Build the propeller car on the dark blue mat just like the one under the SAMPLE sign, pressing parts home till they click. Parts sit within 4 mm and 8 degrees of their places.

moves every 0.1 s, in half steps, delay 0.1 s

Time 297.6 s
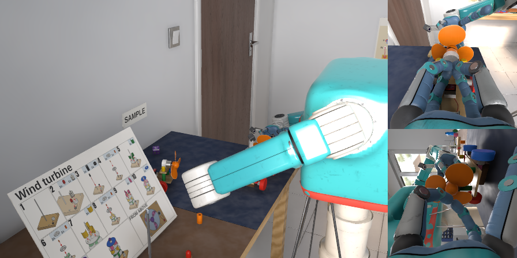C522 R561649588458504410565571472000t500493611i596500609m500505612r405500609e652625628 L550648567542512590567429478003t500508623i507500622m500492624r494500624e501615457

R507496511t500501500m500500499r499500500 L496488489
R517492530503500500500t500493500m500508500 L486472473
R519478536510500500500t500484500m500516499 L479466459492500504500i496500498
R509458530523498501500t500484499m500517499 L477466455481500508500r505500496
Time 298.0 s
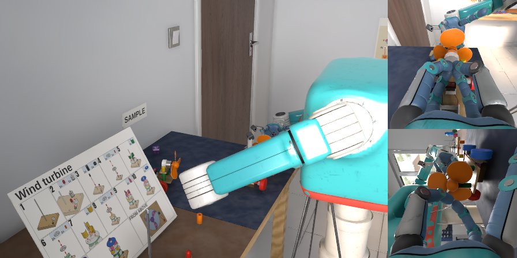C522 R563648592457505410565571474004t500491612i596500609m500509612r403500608e653624628 L548645563542513590567429479003t500508623i507500622m500492623r494500624e500613454

R495458537531498500500t500489499 L478472454474500513500m500505497
R486476555533498501500m500506500 L476478454469500516500
R481490567531496500500 L475484458465500518500e486476473
R483496569531496500500 L475486461465500518500
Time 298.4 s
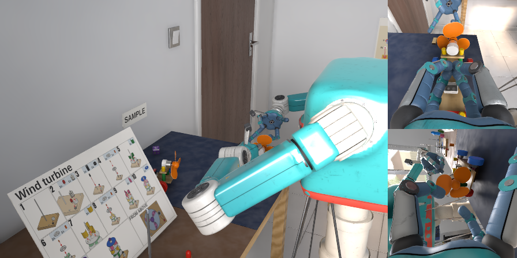C522 R561642602459525412565576491032t500477611i596500609m500523611r403500608e653614635 L543640553540535585574433493003t500508623i507500622m500492623r493500623e502619439

R484496557526498500500 L476484460466500516500
R489496542520498501500 L477482458466500516500
R494496526513498500500 L479482459466500516500
L478484461465500515500
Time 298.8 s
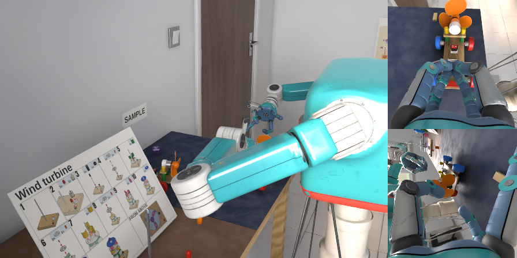C522 R558642614461540417565576506033t500477611i596500609m500523611r403500608e648608639 L537638544534560572582443509003t500508623i507500622m500492623r493500623e496607437

L478486461465500515500
L478484461466500516500
L478484461466500516500
L478484461466500516500
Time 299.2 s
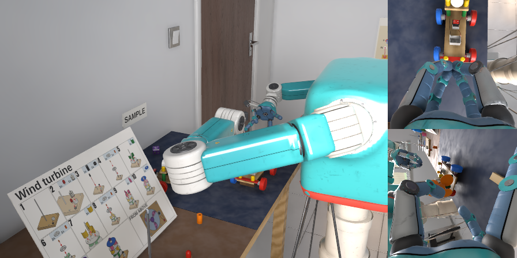C522 R558642615461541417565576507033t500477611i596500609m500523611r403500608e647607640 L532636535526580554588457522003t500508623i507500622m500492623r493500623e491594439

L478484461466500516500
L479486459466500516500
L478486461465500515500
L478484461465500515500e497446523
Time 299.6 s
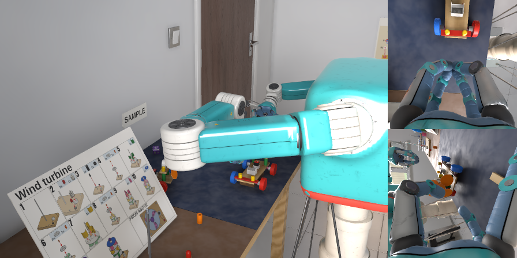C522 R558642614461541417565576507033t500477611i596500609m500523611r403500608e647607640 L527633526515594532592475530003t500508623i507500622m500492623r493500623e489582443

L479486462466500516500
L481486464468500517500
L484488469471500513500m500504497
L488490477478500511500
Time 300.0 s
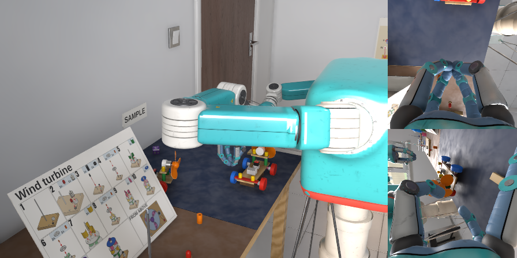C522 R558642614461541417565576507033t500477611i596500609m500523611r403500608e647607640 L522631518504600508594494534003t500508623i507500622m500492623r493500623e489572448

L491494485486500507500
hold
hold
hold
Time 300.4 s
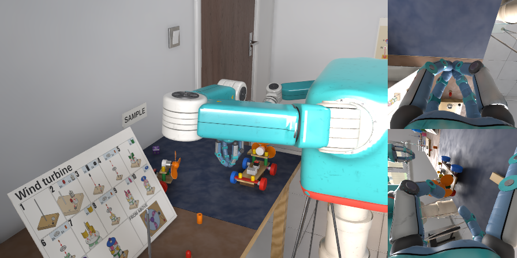C522 R558642614461541417565576507033t500477611i596500609m500523611r403500608e647607640 L520630515500600500594500535003t500508623i507500622m500492622r494500623e489569450

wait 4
Rt500504503i499500500m500495502
Ri491500507r509500507
Ri490500508m500491495r510500508
Ri489500508m500491495r510500508
Rt500500501i489500507m500491495r511500507
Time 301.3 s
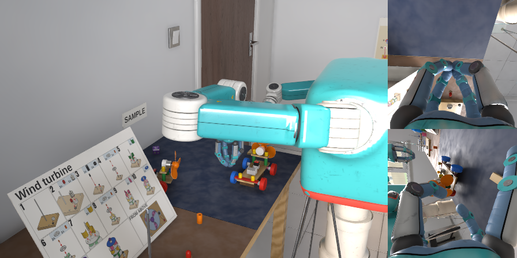C522 R558642614461541417565576507022t500480614i589500615m500516610r411500614e647607640 L520630515500600500594500535003t500508623i507500622m500492622r494500623e489569450

Ri489500507m500493496r511500507
Ri488500506m500493496r511500506
Rt500500501i488500506m500493496r512500506
Ri488500505m500493496r512500505
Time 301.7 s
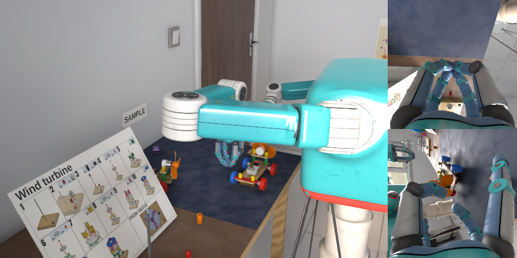C522 R558642614461541417565576507014t500480615i575500623m500507605r423500622e647607640 L520630515500600500594500535003t500508623i507500622m500492622r494500623e489569450

Rt500499501i488500504m500494496r512500505
Ri487500504m500494496r512500504
Rt500499501i487500503m500494496r513500503
Ri487500503m500494496r513500503 B500500501
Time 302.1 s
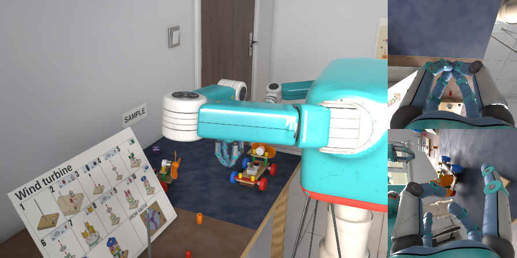C522 R558642614461541417565576507007t500480616i561500628m500500601r437500628e647607640 L520630515500600500594500535003t500508623i507500622m500492622r494500623e489569450

Ri489500502m500494496r512500502 B500500507
Ri491500501m500494496r510500501 B499500519
Rt500498502m500495495r507500500 B498500534
R501496498t500493506i496500500m500495495r506500500 B498501546
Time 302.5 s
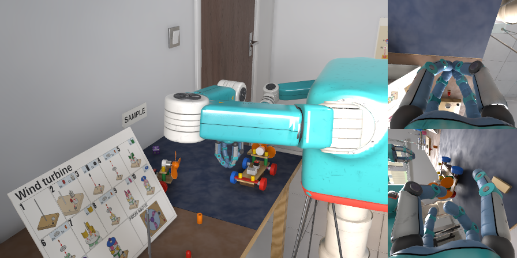C522 R554642613464541416565576509000t500479617i549500630m500493596r451500630e645607641 L520630513500600500593500538003t500508623i507500622m500492622r494500623e491569448

R498498499i496500500m500495495r506500500 B498502556
Rt500495504m500495496r506500500 L498498499 B497503566
R498498499i497500499m500495495r505500499 Lr505500498 B497505573
Rm500495495 B497507576
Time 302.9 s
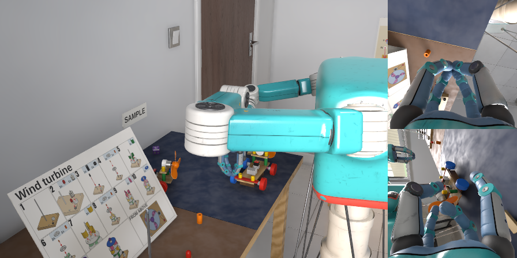C522 R538642604478541411562576519002t500472623i545500630m500488591r457500630e624607646 L521630499500600500585500553003t500508623i507500622m500492622r494500623e502569431

Ri497500499m500496495r503500499 B497509577
R500498500500498500500i496500499r504500499 Lr505500497 B497511577
R501498498i495500499r504500499 B497514573
Ri496500499r504500499 B498516567
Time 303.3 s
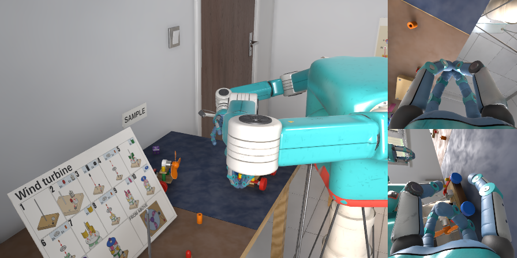C522 R520642588498541409557576532000t500472623i540500629m500483586r462500628e595607648 L525630482500600500572500569003t500508623i507500622m500492622r494500623e521569412

Ri496500499r504500499 B500518561
Ri496500499r504500499 B501520549
Ri496500499r503500499 B502521531
R503498503500502500500i496500499r503500498 B502522516
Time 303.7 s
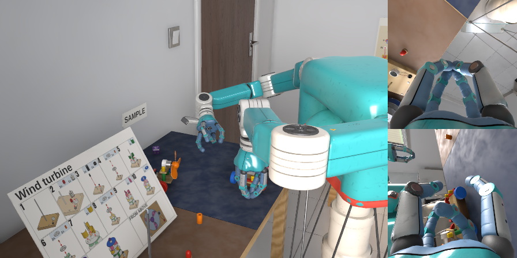C522 R509642575512541409551576541000t500472623i536500628m500483585r466500627e572607644 L530630471500600500561500579003t500508623i507500622m500492622r493500623e538569400

R503496503i497500498r503500498
Ri497500498r503500498 L502498501
Ri497500498r503500498
R502498501i496500498r504500498
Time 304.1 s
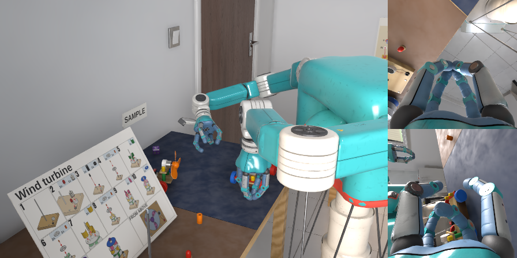C522 R507642573513541410550576541000t500472623i531500626m500483585r470500625e568607644 L530630470500600500559500581003t500508623i507500622m500492622r493500623e541569398

Ri496500498
hold
hold
R488500511507498504500 B500500500
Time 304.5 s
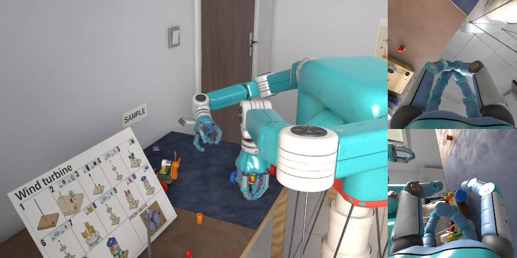C522 R507642573513541410550576541000t500472623i527500624m500483585r474500623e568607644 L530630470500600500559500581003t500508623i507500622m500492622r493500623e541569399

R477502522515496510500
R466502532524494515500
R454504537530492517500 Lm500505498
R447506539532488518500
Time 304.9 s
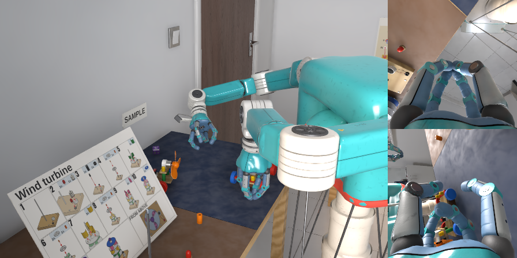C522 R502643579512553416543573553000t500472623i527500623m500483585r474500623e565605644 L531630470500600500559500581003t500508623i507500622m500492622r493500623e541569399

R449506541532488518500
R450506542533488517500
R450506542533488517500
R450506542531488515500
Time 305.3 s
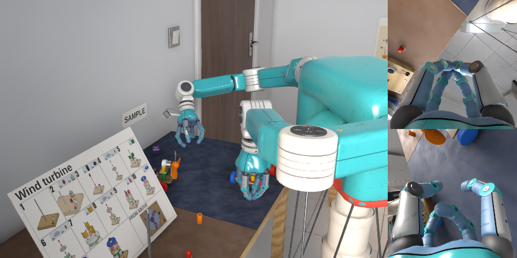C522 R490645589511573432529563572000t500472623i527500623m500483585r474500623e555600641 L530630470500600500559500581003t500508623i507500622m500492623r493500623e541569399

R450504542531486515500
R450504542534486515500
R449504543534486515500
R449504543533486514500
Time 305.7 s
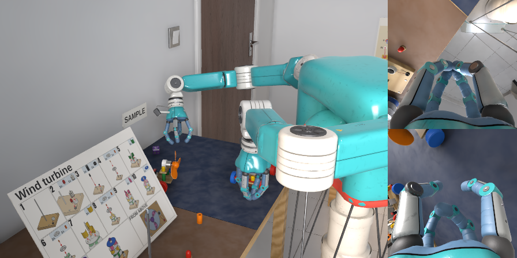C522 R478647598508588453514546588000t500472623i527500623m500483585r474500623e546597636 L530630470500600500559500581003t500508623i507500622m500492623r493500623e541569399

R450502542532484511500
R449502541534484512500
R449504541534484512500
R453508539534484509500
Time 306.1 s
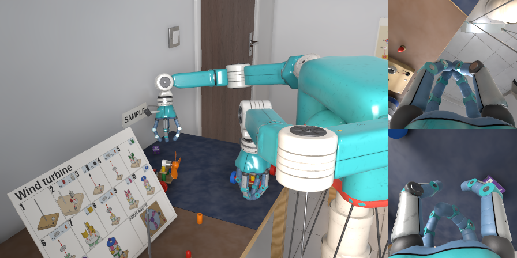C522 R467649608504597477500523597000t500472623i527500623m500483585r474500623e538594629 L530630470500600500559500581003t500508623i507500622m500492623r493500623e541569399

R457512537531486507500
R465512531525488507500
R477508522519492505500
R488504511510496503500
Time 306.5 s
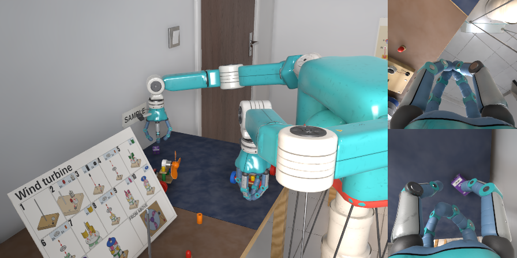C522 R458652616501600497490503599000t500472623i527500623m500483585r474500623e530592621 L530630470500600500559500581003t500508623i507500622m500492623r493500623e541569399

R498500506
hold
hold
R501516498
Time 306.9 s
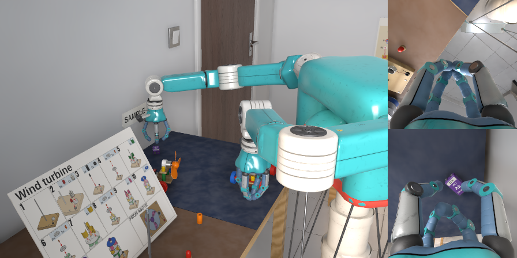C522 R457652617500600500488500599000t500472623i527500623m500483585r474500623e529592620 L530630470500600500559500581003t500508623i507500622m500492623r493500623e541569399

R500536497
R500544497
R498538499
R500534500
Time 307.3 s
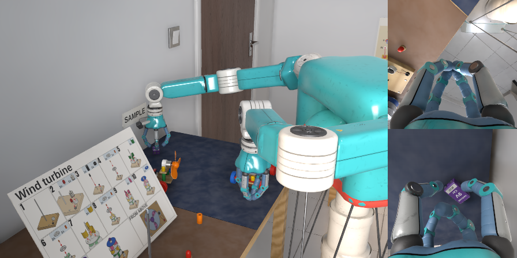C522 R456660617500600500488500599000t500472623i527500623m500483585r474500623e528595618 L530630470500600500559500581003t500508623i507500622m500492623r493500623e541569399

R502528501
R501516498
hold
hold
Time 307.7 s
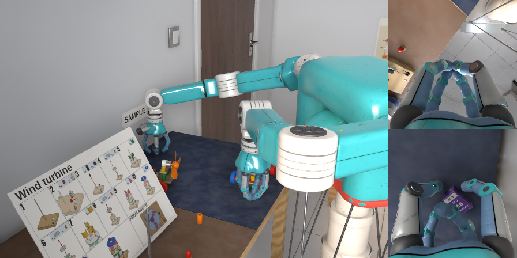C522 R456665617500600500488500599000t500472623i527500623m500483585r474500623e527598615 L530630470500600500559500581003t500508623i507500622m500492623r493500623e541569399

hold
Ri494500501r506500501
hold
hold
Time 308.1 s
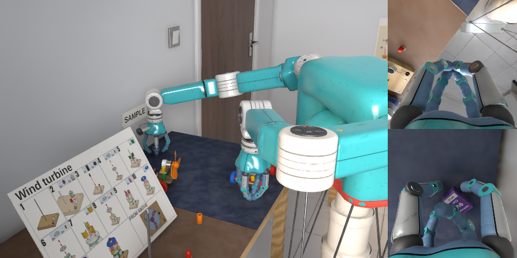C522 R456665617500600500488500599000t500472623i525500624m500483585r476500624e527598615 L530630470500600500559500581003t500508623i507500622m500492623r493500623e541569399

Ri494500500r506500500
Ri493500500r507500500
Ri493500499r507500499
Ri492500499r508500499
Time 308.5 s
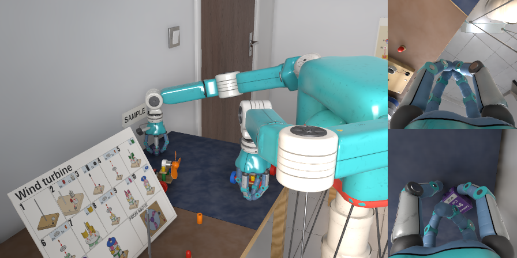C522 R456665617500600500489500599000t500472623i519500625m500483585r482500625e527598615 L530630470500600500559500581003t500508623i507500622m500492623r493500623e541569399

Ri491500498r509500498
R502498501
Rr509500497
hold
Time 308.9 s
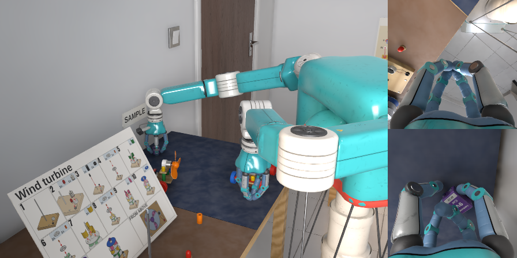C522 R456665617500600500488500599000t500472623i518500626m500483585r483500626e527598615 L530630470500600500559500581003t500508623i507500622m500492623r493500623e541569399

hold
R504474498500498500500
R507450495499494502500
R513448485496482502500
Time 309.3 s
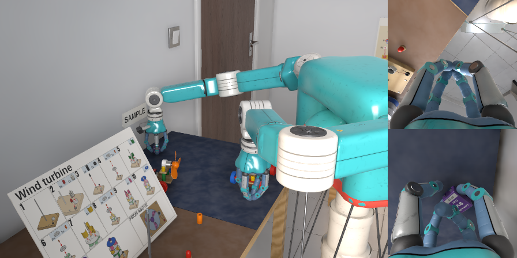C522 R456662616500600500487500599000t500472623i519500626m500483585r483500626e528598616 L530630470500600500559500581003t500508623i507500622m500492623r493500623e541569399

R523460472493470502500e521482535
R528470466490466502500
R529476464490464502500
R530478463490462502500
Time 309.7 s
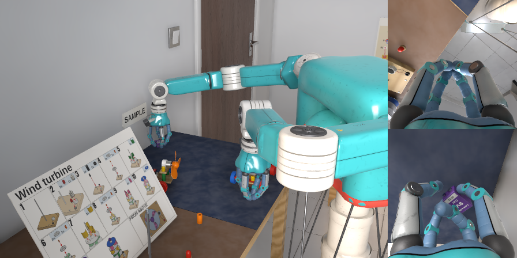C522 R461655610499600494467505594000t500472623i519500626m500483585r483500626e532594624 L530630470500600500559500581003t500508623i507500622m500492623r493500623e541569399

R529478464490462502500
R529478464489464504500
R529480464491464505500
R528478463492462504500
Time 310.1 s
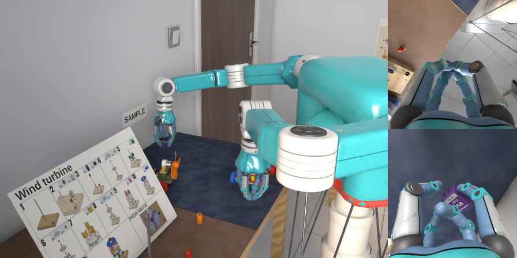C522 R467651602499599487442510581000t500472623i519500626m500483585r483500626e537593628 L530630470500600500559500581003t500508623i507500622m500492623r493500623e541569399

R528478463490462502500
R528478463489464504500
R529478464491464505500
R529478464491464505500
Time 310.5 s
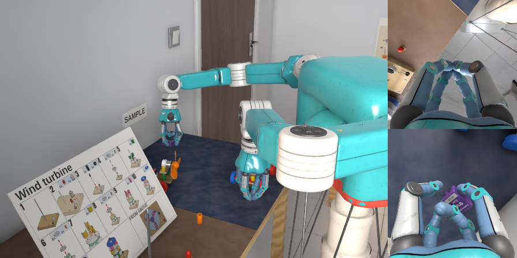C522 R473647594501598480421513560000t500472623i519500626m500483585r483500626e539592631 L530630470500600500559500581003t500508623i507500622m500492623r493500623e541569399

R529478464491464505500
R529478464491464508500
R529478464491464508500
R528478463488464508500e506492508
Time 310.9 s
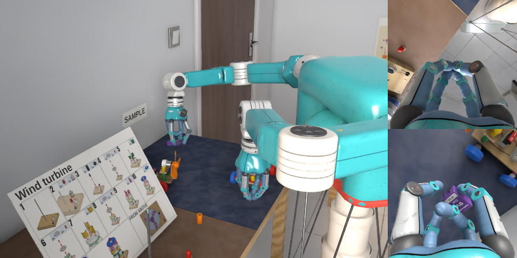C522 R479642586502597474407512536000t500472623i519500626m500483585r483500626e541592633 L530630470500600500559500581003t500508623i507500622m500492623r493500623e541569399

R528478463490464510500
R529478464490464510500
R529478464488464511500
R529478464488466511500
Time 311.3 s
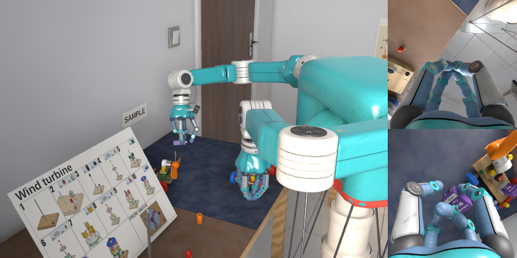C522 R485638578504594467401507509000t500472623i519500626m500483585r483500626e543591635 L530630470500600500559500581003t500508623i507500622m500492623r493500623e541569399

R529480464490466512500
R529480464490466512500
R529478464490466512500
R528478463489466514500
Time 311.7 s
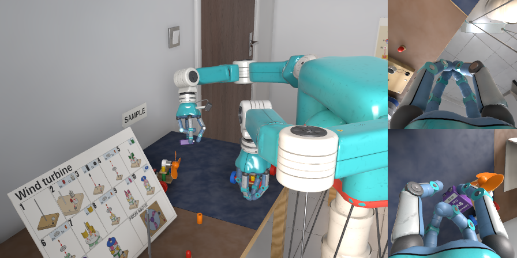C522 R491634570504592461402497483000t500472623i519500626m500483585r483500626e544591636 L530630470500600500559500581003t500508623i507500622m500492623r493500623e541569399

R528478463487466515500 Lm500504498
R529480464489466514500
R529480464489466514500
R529478462487468515500
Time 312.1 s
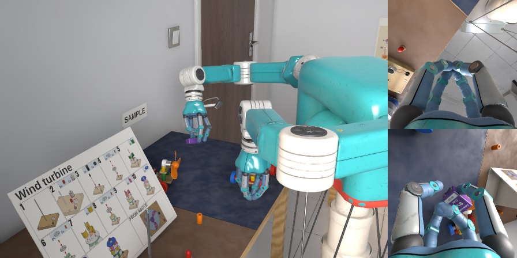C522 R497630562506589455410485459000t500472623i519500626m500483585r483500626e545592636 L530630470500600500559500581003t500508623i507500622m500492623r493500623e541569399

R529478464488468518500
R529478464489468520500
R529480464488468518500
R528478463488470518500
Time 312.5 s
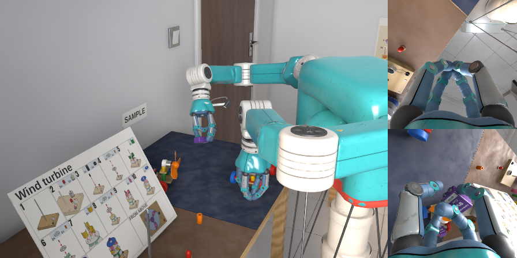C522 R503626554506586449426469441000t500472623i519500626m500483585r483500626e545594636 L530630470500600500559500581003t500508623i507500622m500492623r493500623e541569399

R529478464489470520500
R529480464489470520500
R529480464488470521500
R529478464488470521500
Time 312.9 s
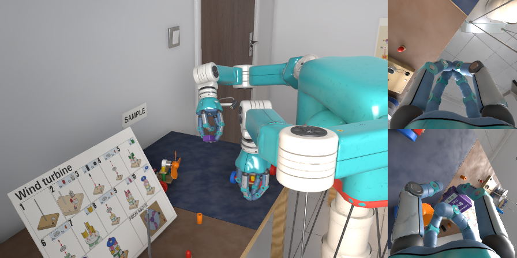C522 R508622545506582443446454429000t500472623i519500626m500483585r483500626e544596634 L530630470500600500559500581003t500508623i507500622m500492623r493500623e541569399

R529478464488470521500
R528480463487472523500
R528480463487472523500
R529478464488470521500
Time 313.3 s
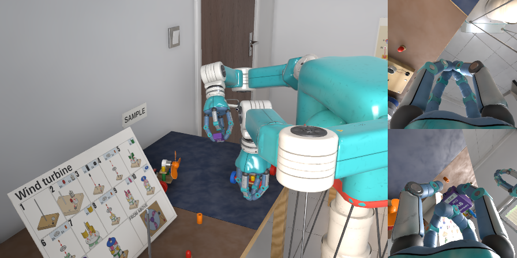C522 R514618537506577437471441425000t500472623i519500626m500483585r483500626e543599633 L530630470500600500559500581003t500508623i507500622m500492623r493500623e541569399

R529478464488470521500
R529480464488472521500
R527480468489474520500
R522484474492478516500
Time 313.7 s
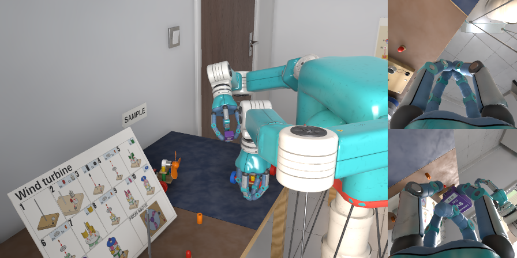C522 R520614529509573432498432427000t500472623i519500626m500483585r483500626e540601629 L530630470500600500559500581003t500508623i507500622m500492623r493500623e541569399

R516488480493484512500
R509492489496492507500
hold
hold
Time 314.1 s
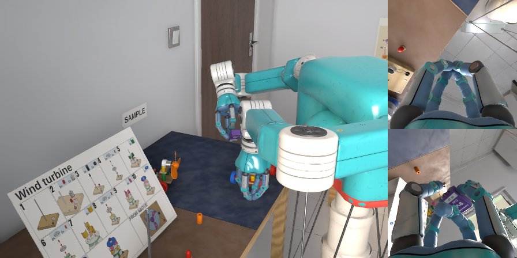C522 R523612526510571430510429430000t500472623i519500626m500483585r483500626e538603626 L530630470500600500559500581003t500508623i507500622m500492623r493500623e541569399

hold
B500500497
B500500487
B500500471
R503498503 B499499455
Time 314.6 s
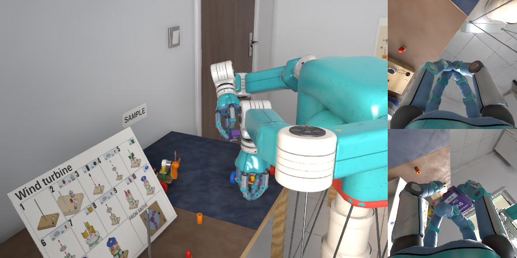C522 R523612527509571430509429430000t500472623i519500626m500483585r483500626e539603627 L530630470500600500560500580003t500508623i507500622m500492623r493500623e540569399

R503498503 B499498444
R502498501 L500498503 B499496436
B499495430
B499492428
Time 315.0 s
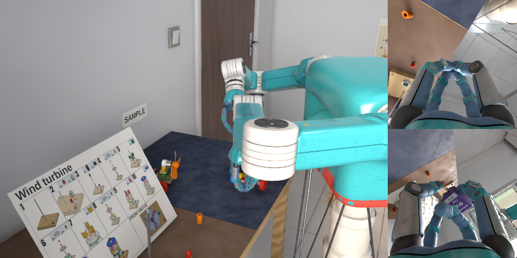C522 R528612538498571429499429429000t500472623i519500626m500483585r483500626e559603635 L526630482500600500571500570003t500508623i507500622m500492623r493500623e524569410

R502498501 L500498500 B499490430
B499488435
B499485444
B498483458
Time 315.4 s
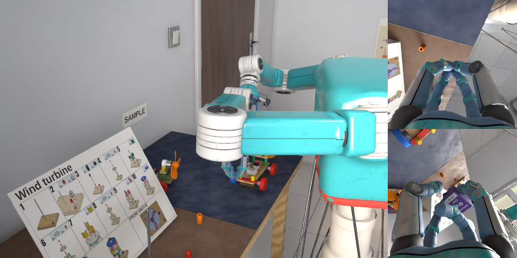C522 R536612554483571431483429431000t500472623i519500626m500483585r483500626e588603641 L522630499500600500585500553003t500508623i507500622m500492623r493500623e505569429

B497481473
R500496497 B496480483
L504496498
hold
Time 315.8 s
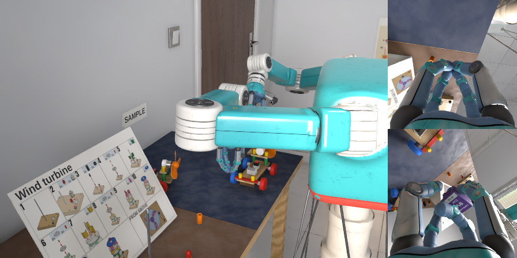C522 R539612560477571433477429433000t500472623i519500626m500483585r483500626e599603642 L520630506500600500589500545003t500508623i507500622m500492623r493500623e497569438

hold
hold
hold
hold
